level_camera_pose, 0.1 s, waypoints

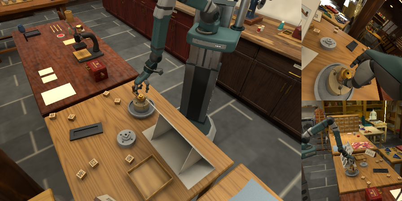R -65 799 898, 5 99 -12, -92 0 -38, 28, tips 15 17 125, 15 76 126, 6 44 75. Base. Camera 958, -1 70 72, 100 1 0
R484700474505599488408500462028t500500500i500500500m500500500 B500500500

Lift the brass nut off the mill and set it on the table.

R481702474506598482404500471028
